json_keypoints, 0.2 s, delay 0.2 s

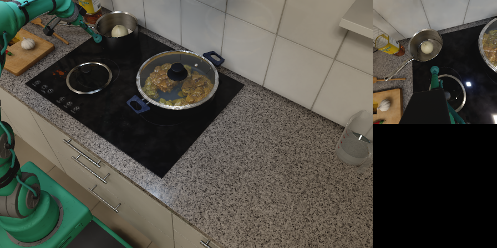R 663 292 125, 49 12 -86, 3 -99 -12, 40. Camera 20 -612 974, 48 36 -80, 60 -80 0
{"arm": {"points": [604.6, 277.3, 228.7, 662.1, 321.8, 128.7, 664.0, 262.3, 121.2]}}

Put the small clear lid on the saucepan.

{"arm": {"points": [525.0, 247.4, 219.4, 569.2, 292.0, 112.8, 570.5, 232.5, 105.4]}}
